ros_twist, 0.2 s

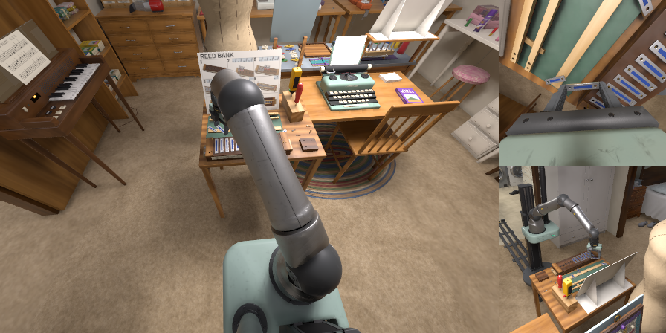R 668 219 835, 6 12 -99, -77 -62 -12, 62. Camera 4 143 1452, 57 -5 -82, -10 -100 0

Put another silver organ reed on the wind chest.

twist: {linear: {x: -0.111, y: -0.229, z: 0.000}, angular: {x: 0.07, y: 0.22, z: -0.89}}
gripper: {position: 0.053}
